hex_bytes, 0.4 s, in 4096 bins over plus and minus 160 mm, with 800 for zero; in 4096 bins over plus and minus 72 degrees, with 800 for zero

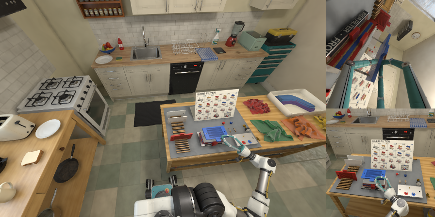R 475 844 353, -76 -7 65, 6 -100 -4, 3, tips 0 -14 198, 5 2 197, -4 2 197. Base. Camera 991, -1 79 61, 100 1 0

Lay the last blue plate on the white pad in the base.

7FC7C67FB800800800BF8800800800800800800800800800800800800
